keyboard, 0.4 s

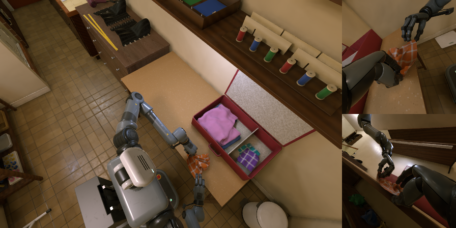R 185 1201 146, 13 49 86, 8 -87 49, 36, tips 17 21 124, 26 73 125, 6 73 125, -13 40 67. L 133 1183 310, -2 100 -2, -84 -1 54, 0, tips 18 -43 121, 24 -57 125, 6 -52 123, -14 -43 56. Base. Camera 1218, 0 88 47, 100 0 0

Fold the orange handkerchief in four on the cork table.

R> d1 r1 x12 thumb 0 6 -1 index -1 -6 0 middle 0 -5 0
